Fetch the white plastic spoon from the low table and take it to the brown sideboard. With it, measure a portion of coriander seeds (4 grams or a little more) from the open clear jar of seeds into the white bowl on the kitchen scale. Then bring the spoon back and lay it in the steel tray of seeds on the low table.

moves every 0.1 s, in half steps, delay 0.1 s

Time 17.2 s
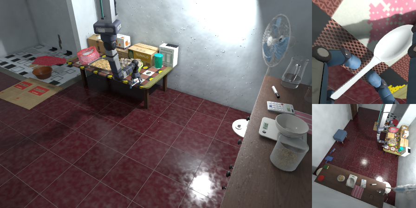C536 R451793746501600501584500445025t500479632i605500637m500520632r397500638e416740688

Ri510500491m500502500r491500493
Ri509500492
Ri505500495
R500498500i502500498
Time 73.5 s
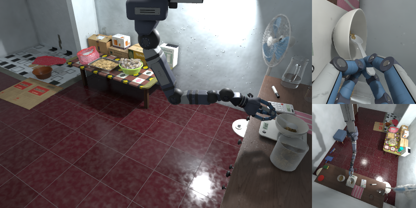C536 R650662454592527473502426433000t500497643i507500645m496506645r491498645e529661489

R501502504467490509500
R501500504479494505500
R500500502490496502500
Ri469505476
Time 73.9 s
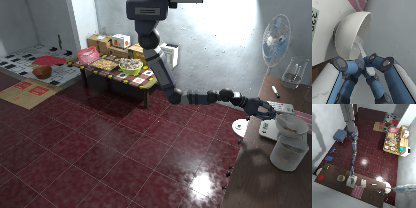C536 R650663455593527473511414451000t500497643i507500645m496506645r491498645e529661489

R500500500500500500500
hold
hold
R498494500506502499500
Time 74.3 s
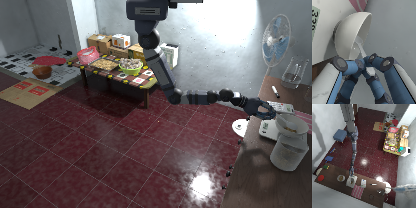C536 R650663455593527474511413451000t500497643i507500645m496506645r491498645e529661489

R494484501516506497500
R490472502527508492500
R488462503539512490500
R484452503550514487500
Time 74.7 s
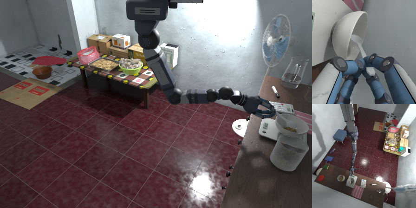C536 R648659455593527473505421439000t500497643i507500645m496506645r491498645e529661490

R481444506556516484500
R475450506558518485500
R467462509561518489500
R457476511562520495500
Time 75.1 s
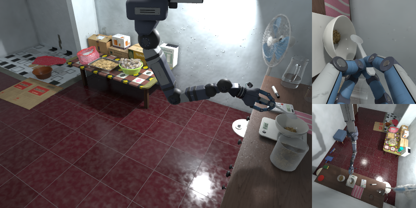C536 R644648456592528473489453413000t500497643i507500645m496506645r491498645e528662490

R448492513563520499500
R440504517564522502500
R434512518562526505500
R433516521561528507500
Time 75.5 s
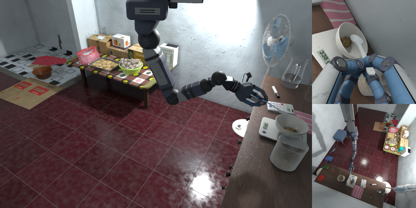C536 R632647459588539474473497404000t500497643i507500645m496506645r491498645e525663491

R431516521561528507500
R430516517561532507500
R432518517557534508500
R439516513551534507500
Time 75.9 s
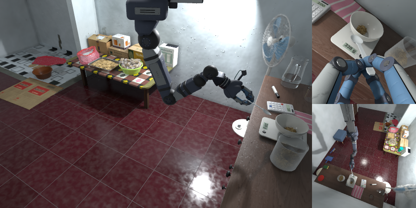C536 R617650464581554477453536419000t500497643i507500645m496506645r491498645e521665492

R450512515542528507500
R463510510530520506500m504457449
R477506507519514504500
R489504505511508502500
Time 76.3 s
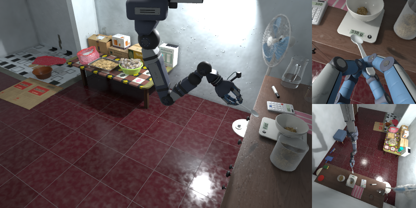C536 R607653467575563478438553442000t500497643i507500645m496506645r491498645e519665492

hold
R500502500500500502500
hold
hold
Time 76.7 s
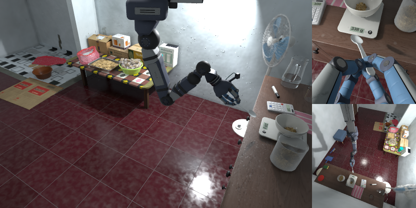C536 R606654467574564479437554445000t500497643i507500645m496506645r491498645e519665492

hold
B500502501
B500505503
B500509505
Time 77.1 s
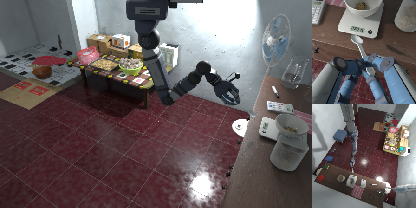C536 R606654468574564479437554445000t500497643i507500645m496506645r491498645e519665493

B499513507
B499517509
B499521511
B499524513
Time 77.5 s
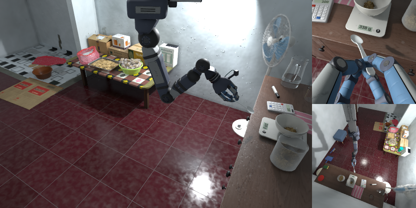C536 R607654478574564481438554443000t500497643i507500645m496506645r491498645e520665501

B499527516
R500500500 B498531518
Ri469505477 B498535519
B498538520
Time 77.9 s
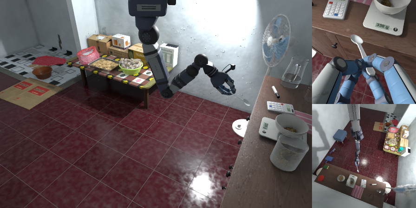C536 R607654497575564484441554440000t500497643i507500645m496506645r491498645e519665515

B498541523
B497544525
B497548526
B497551528
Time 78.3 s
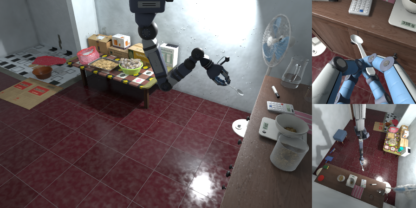C536 R607654524576564490446554436000t500497643i507500645m496506645r491498645e517665535

B496553530
B496556531
B496559532
B496561533
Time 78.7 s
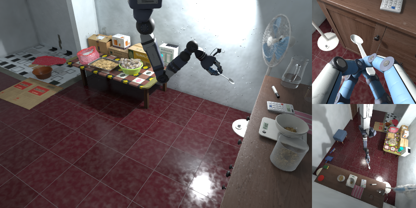C536 R603654558577564497452554431000t500497643i507500645m496506645r491498645e513665561

B496563535
B495565536
B495567538
B495569539
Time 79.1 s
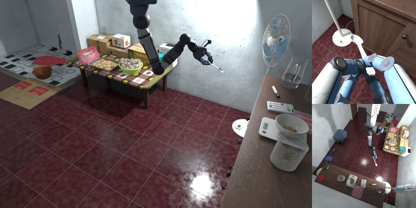C536 R595654597576564505459554426000t500497643i507500645m496506645r491498645e505665591

B495571539
B495573540
B494574541
B494575541
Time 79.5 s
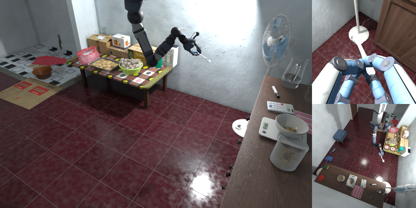C536 R580653639575564514468554422000t500497643i507500645m496506645r491498645e492665622

B494576542
B494576542
B494577543
B494578543
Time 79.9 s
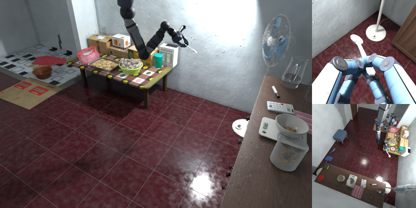C536 R560653681573564523478554419000t500497643i507500645m496506645r491498645e474665654

B494578543
B494578543
Rm504457448 B494577543
B494577543
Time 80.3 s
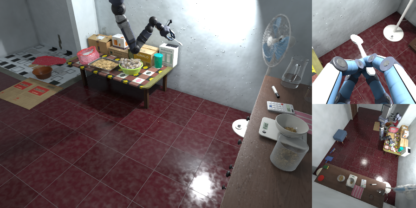C536 R534653722569564532489554417000t500497643i507500645m496506645r491498645e453665683

B494577543
B495576542
B495575542
B494574541
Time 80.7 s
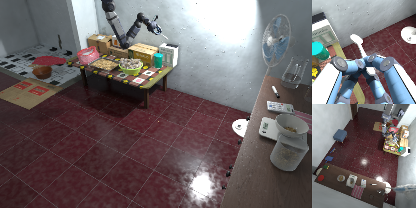C536 R504653758565564541499554416000t500497643i507500645m496506645r491498645e428665710

B494573540
B495572540
B495570539
B495568538
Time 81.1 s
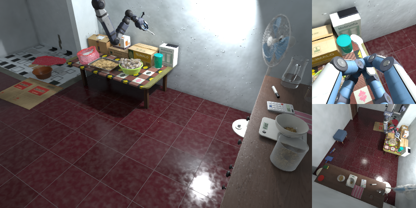C536 R471653788559564548509554416000t500497643i507500645m496506645r491498645e402665731

B495566537
B496565536
B496563534
B496560533
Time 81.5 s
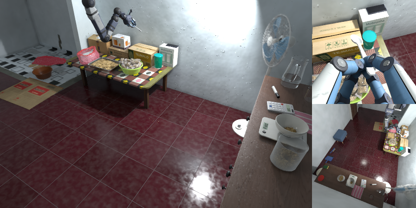C536 R439653812554564554518554418000t500497643i507500645m496506645r491498645e376665748

B496557531
B496554530
B497551529
B497549527
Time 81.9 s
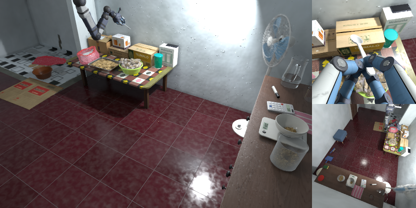C536 R410654829549564559526554420000t500497643i507500645m496506645r491498645e353665760

B497546525
B497543524
B498539522
B498536520
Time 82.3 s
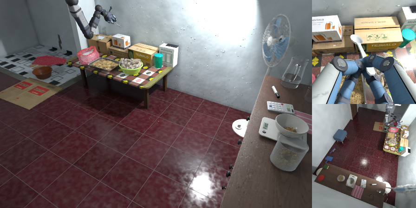C536 R386654841544564562531554422000t500497643i507500645m496506645r491498645e334665767

B498533518
B499529516
B499525514
B499522512
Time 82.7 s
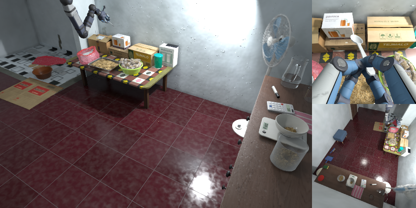C536 R369653848541564565535554424000t500497643i507500645m496506645r491498645e321665772

B499519510
B499515508
B500510506
B500507504
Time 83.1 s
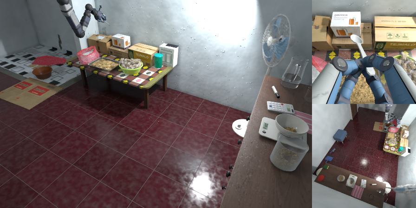C536 R360654851540564566537554425000t500497643i507500645m496506645r491498645e314665774

hold
hold
hold
hold
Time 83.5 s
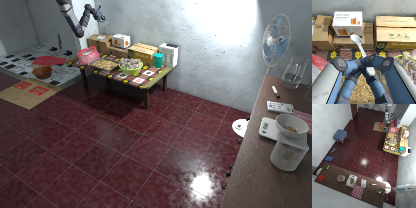C536 R359654852539564566537554425000t500497643i507500645m496506645r491498645e313665774

hold
R500502500
R500514500e500514500
R500532500e500532500
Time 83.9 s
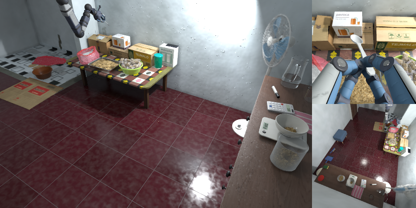C536 R359655852539564566537554425000t500497643i507500645m496506645r491498645e313666774

R500546500e500544498
R500552500e496546493
R500550500e496544493
R500544500e500542498
